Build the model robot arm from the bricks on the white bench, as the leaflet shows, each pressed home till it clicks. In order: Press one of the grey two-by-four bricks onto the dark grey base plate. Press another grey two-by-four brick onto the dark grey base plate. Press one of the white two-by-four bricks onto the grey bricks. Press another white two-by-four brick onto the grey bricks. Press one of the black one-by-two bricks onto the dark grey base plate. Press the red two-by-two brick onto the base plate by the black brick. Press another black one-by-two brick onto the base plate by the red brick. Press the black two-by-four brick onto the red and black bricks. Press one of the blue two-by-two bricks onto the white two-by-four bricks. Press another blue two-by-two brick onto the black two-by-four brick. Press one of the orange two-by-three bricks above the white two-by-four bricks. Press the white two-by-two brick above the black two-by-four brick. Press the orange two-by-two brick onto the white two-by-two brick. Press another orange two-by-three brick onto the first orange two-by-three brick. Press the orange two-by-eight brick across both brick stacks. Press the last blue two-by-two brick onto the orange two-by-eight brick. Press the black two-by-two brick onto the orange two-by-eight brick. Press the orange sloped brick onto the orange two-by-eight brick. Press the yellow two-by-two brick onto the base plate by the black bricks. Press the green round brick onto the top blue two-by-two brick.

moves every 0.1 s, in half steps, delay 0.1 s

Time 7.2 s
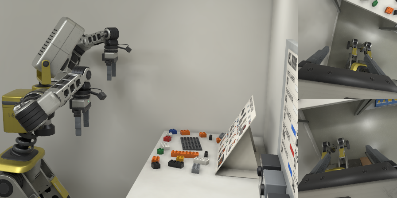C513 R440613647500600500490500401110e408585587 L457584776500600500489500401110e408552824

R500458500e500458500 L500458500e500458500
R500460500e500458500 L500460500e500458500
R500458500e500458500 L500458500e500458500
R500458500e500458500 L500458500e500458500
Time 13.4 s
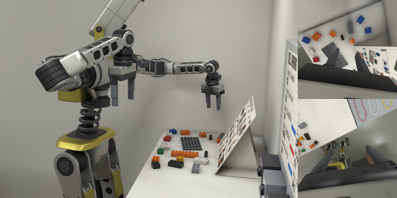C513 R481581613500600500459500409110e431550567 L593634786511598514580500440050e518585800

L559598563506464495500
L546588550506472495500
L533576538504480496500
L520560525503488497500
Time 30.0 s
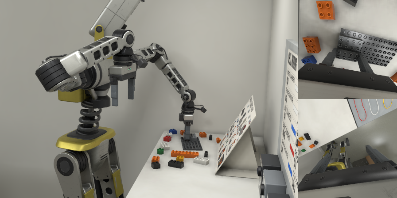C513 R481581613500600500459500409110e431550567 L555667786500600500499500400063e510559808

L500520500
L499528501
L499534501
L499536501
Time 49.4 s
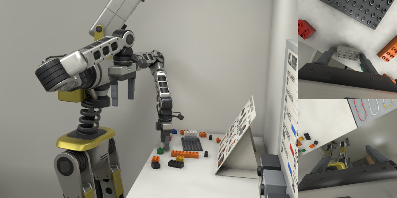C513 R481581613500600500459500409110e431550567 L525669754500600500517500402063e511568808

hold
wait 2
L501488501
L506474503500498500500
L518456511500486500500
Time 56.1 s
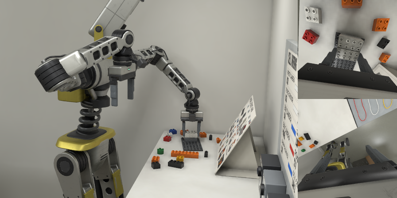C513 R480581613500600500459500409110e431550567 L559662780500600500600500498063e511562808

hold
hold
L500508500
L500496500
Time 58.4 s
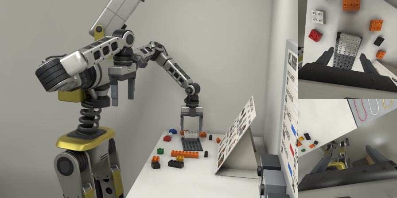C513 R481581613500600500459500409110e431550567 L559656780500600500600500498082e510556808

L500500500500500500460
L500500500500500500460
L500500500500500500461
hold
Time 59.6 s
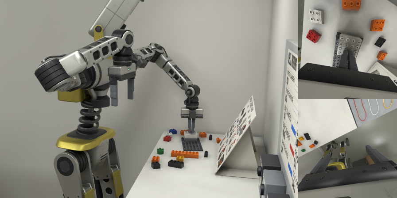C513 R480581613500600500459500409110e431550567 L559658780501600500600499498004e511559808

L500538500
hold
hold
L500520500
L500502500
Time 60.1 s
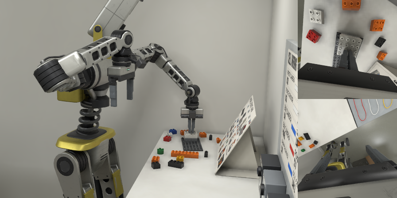C513 R480582613500600500459500409110e431550567 L559658780500600500600500498004e511559808

L500490500
L500482500
hold
L500494500
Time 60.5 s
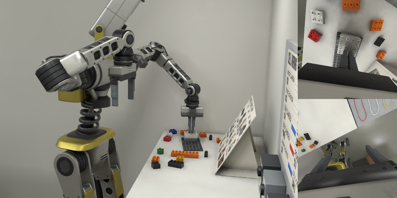C513 R481581613500600500459500409110e431550567 L559656780500600500600500498004e510556808

hold
L500500500
L500498500
L500490497
L502478493
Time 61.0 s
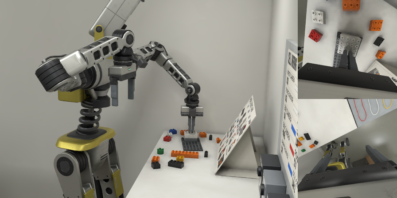C513 R481581613500600500459500409110e431550567 L559655780500600500600500498004e510556808

L505468476
L510466452500502500500
L520480421500506500500
L525496395500510500529
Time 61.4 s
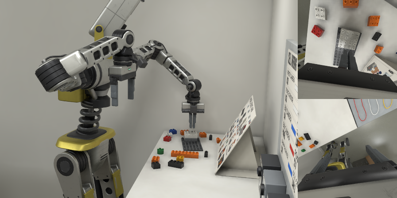C513 R481581613500600500459500409110e431550567 L561649773500600500600500497004e511559808

L528506381500512500500e536636472
L530508374500512500500e547636448
L530510374500514500500e555616430
L527516382500512500500e552598418
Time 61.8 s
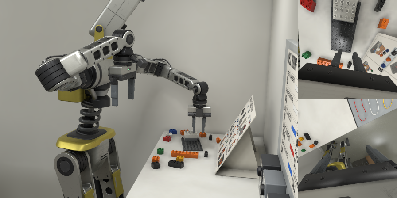C513 R481581613500600500459500409110e431550567 L568650744500600500599500487033e521587798

L522526403500510500500e541572426
L515536428500506500500
L510540458
L504540477499502499500
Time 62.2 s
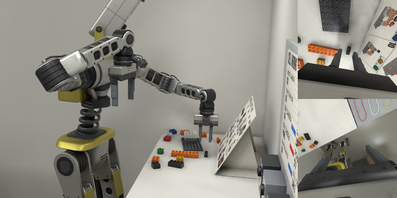C513 R481581613500600500459500409110e431550567 L571656728500600500598500482033e527599785

L502530490
L500520497
L500510500
hold
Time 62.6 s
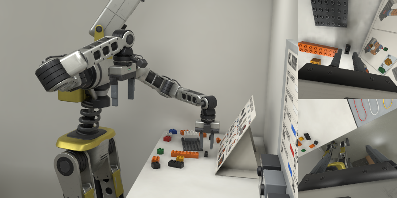C513 R481581613500600500459500409110e431550567 L572662726500600500598500481033e527601783

hold
L500514500
L501526501
L500530500
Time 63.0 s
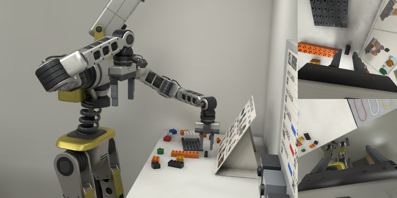C513 R481581613500600500459500409110e431550567 L572664726500600500598500481033e527602783

L500524500
L500518500
L500512500
hold
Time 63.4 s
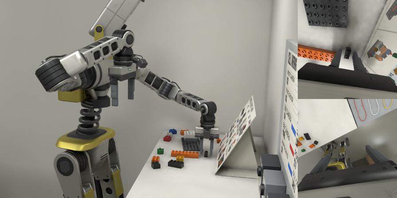C513 R481581613500600500459500409110e431550567 L572668726500600500598500481033e526603782

hold
L500500500500500500474
hold
hold
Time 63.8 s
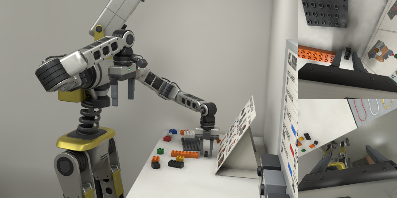C513 R481581613500600500459500409110e431550567 L572669726500600500598500481015e526603782

hold
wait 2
L499488501
L498472504500504500500
L494458520500514500500
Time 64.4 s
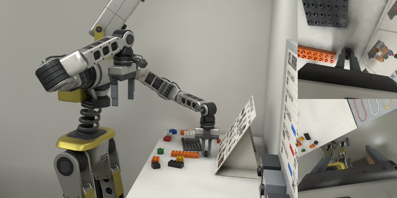C513 R481581613500600500459500409110e431550567 L572666727500600500598500480015e526602783

L487452536500530500500
L481460553499554501500
L476474563500576503500
L475486567501588501500
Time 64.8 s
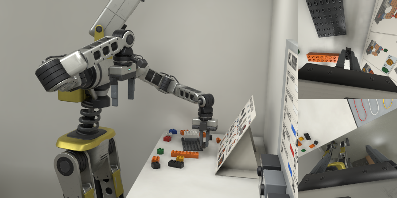C513 R481581613500600500459500409110e431550567 L568658737500600500584500446015e523592793

L475492567500594500500
L475494570499596501500
L475496570500592503500
L476506566501580501500
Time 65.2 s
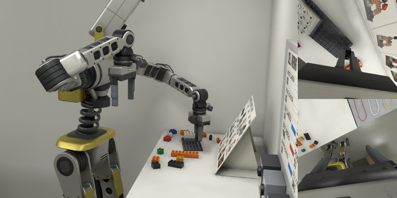C513 R481581613500600500459500409110e431550567 L563656750500600500538499407015e517579803

L478518559500564500500
L483532543500540500500
L490538528501516501500
L497532511501504501500
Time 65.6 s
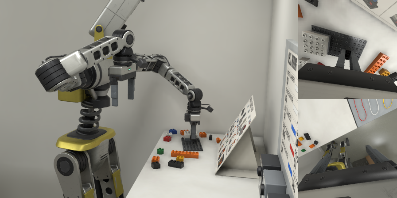C513 R481581613500600500459500409110e431550567 L559661761500600500499500400015e514573806

L500522503
hold
hold
L500500500
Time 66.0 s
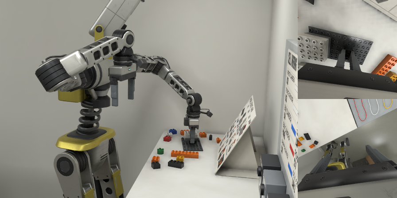C513 R481581613500600500459500409110e431550567 L559665762500600500498500400015e514575806

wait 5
L500502500
L501504501
L501506501
L500506500
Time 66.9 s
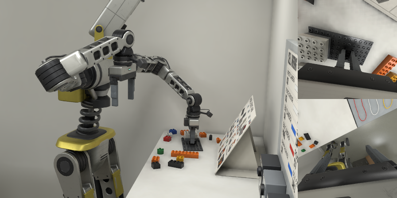C513 R481581613500600500459500409110e431550567 L559666762500600500499500400015e514575805

L500508500
L500510500
L499514501
L499518501
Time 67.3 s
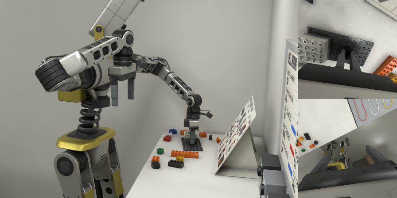C513 R481581613500600500459500409110e431550567 L559667762500600500498500400015e514576805

hold
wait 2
L500508500
L500502500500500500500
L500500500
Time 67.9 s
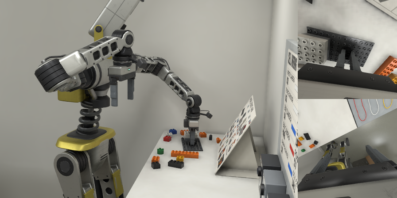C513 R481581613500600500459500409110e431550567 L559667762500600500498500400015e514576805

L500500500500500500519
hold
hold
hold
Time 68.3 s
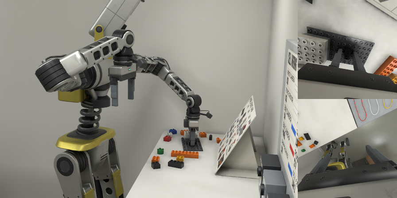C513 R481581613500600500459500409110e431550567 L559667762500600500498500400034e514576805

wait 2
L500490500
L499476501500498500500
L493456507500492500500
L481442515500480500500
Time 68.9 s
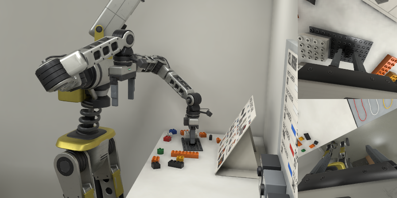C513 R481581613500600500459500409110e431550567 L558661763500600500503500400034e513571806

L465444527500462500500
L449458539500444500516
L436476549500426500500
L430490554500416500500
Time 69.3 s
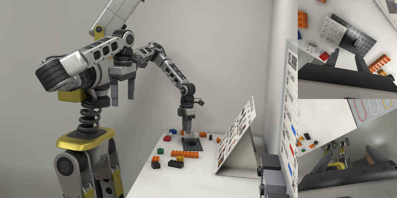C513 R481581613500600500459500409110e431550567 L547653772501600500546500411050e508552809

L429498555500416500500
L427502554500420500500
L436512549500434500500
L448522541500454500500
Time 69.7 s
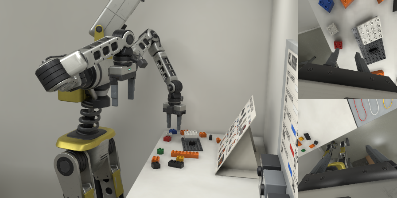C513 R481581613500600500459500409110e431550567 L534654782500600500583500444050e502539807

L467532526499476501500
L483536514
L494530505
L499518501
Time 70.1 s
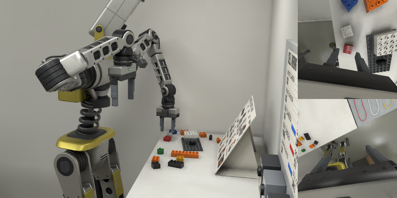C513 R481581614500600500459500409110e431550567 L529661785500600500588500453050e503542808

L500508500
hold
hold
L502514496
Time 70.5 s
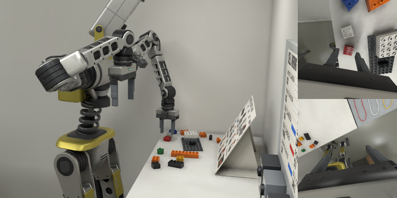C513 R481581613500600500459500409110e431550567 L529662785500600500588500453050e504543808

L503528494
L503530494500498500500
L501524499
L499518499
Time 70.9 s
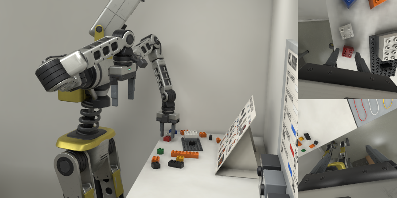C513 R481581613500600500459500409110e431550567 L529667785500600500589500454050e506548809

L499512499
hold
hold
L500500500500500500470
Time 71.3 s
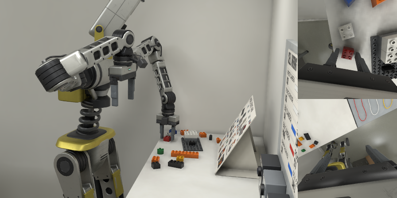C513 R481581613500600500459500409110e431550567 L529669784500600500589500454050e506550809

hold
hold
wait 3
L500490500
L503476497
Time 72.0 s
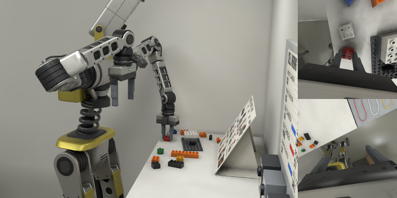C513 R481581613500600500459500409110e431550567 L529669784500600500589500454031e506549809

L512460489500498500500
L525452474500494500500
L546458455500484500500
L566470436500472500500
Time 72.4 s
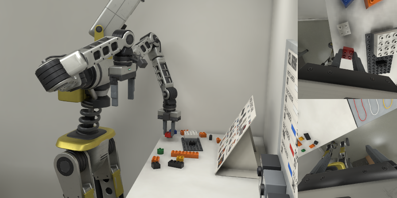C513 R481581613500600500459500409110e431550567 L535659779500600500591500459031e504545808

L579476424500464500500
L582476418500460500500
L575484425500462500500
L563496439500470500500
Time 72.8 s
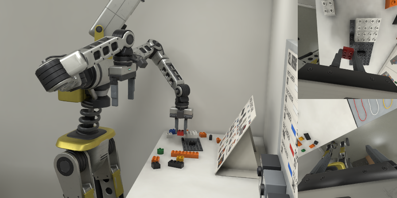C513 R481581613500600500459500409110e431550567 L549654764500600500598500482031e510561808

L546520455500480500500
L531540469500486497500
L518546484500492497500
L507542493
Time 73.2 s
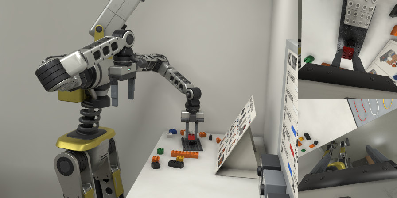C513 R481581613500600500459500409110e431550567 L559661755500600500600500497031e515576805

L501530499
L500518500
L500508500
hold
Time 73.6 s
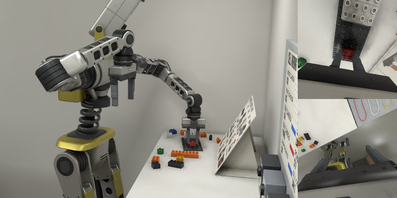C513 R481581613500600500459500409110e431550567 L559665755500600500600500497031e516579804

hold
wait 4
L500500503
L500500506
L500502506
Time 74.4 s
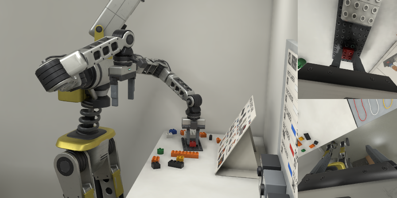C513 R481581613500600500459500409110e431550567 L559665756500600500600500497031e516578804

hold
L500504500
L500506500
L500510500
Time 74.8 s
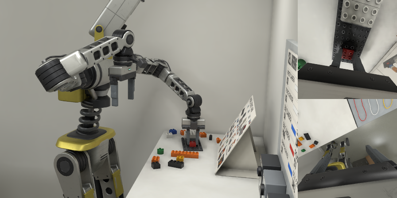C513 R481581613500600500459500409110e431550567 L559666756500600500600500497031e516578804

L500514500
L500520500
L500524500
L500522500
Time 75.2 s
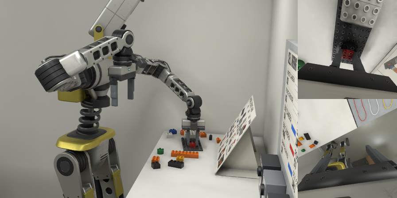C513 R480581613500600500459500409110e431550567 L559667756500600500600500497031e516579804

hold
hold
L500512500
L500502500
L500500500
